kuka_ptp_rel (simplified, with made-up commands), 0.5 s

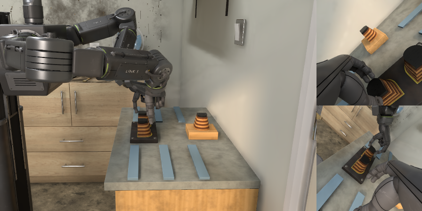R joints 96 62 -102 106 121 -59 -57, 459 -192 132, 1 0 -100, -1 100 0, 60, tips 12 3 105, 20 76 106, 6 76 105, -8 33 55, -18 33 50. L joints 112 21 -128 128 49 -69 120, 436 48 79, 1 1 -100, -100 0 -1, 35, tips 13 -12 105, 21 -60 106, 5 -60 105, -8 -34 50, -18 -33 45. Torso joints 673. Base. Camera 439 -1103 423, 5 96 -27, 100 -4 2

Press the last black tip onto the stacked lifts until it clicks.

R: PTP_REL {A1 0.10, A2 -0.01, A3 0.05, A4 -0.02, A5 0.06, A6 -0.12, A7 0.05}
R: GRIP(60.9)
L: PTP_REL {A1 7.17, A2 16.93, A3 -3.49, A4 6.23, A5 0.44, A6 3.90, A7 -11.83}
L: GRIP(61.2)
L: SET_thumb({thumb_x -0.1, thumb_y 9.2, thumb_z 0.0})
L: SET_index({index_x 0.0, index_y -14.4, index_z 0.0})
L: SET_middle({middle_x 0.0, middle_y -14.3, middle_z 0.0})
L: SET_ring({ring_x 0.1, ring_y -0.4, ring_z 4.2})
L: SET_little({little_x 0.2, little_y 0.9, little_z 2.7})
SET_torso({t1 -1.0})
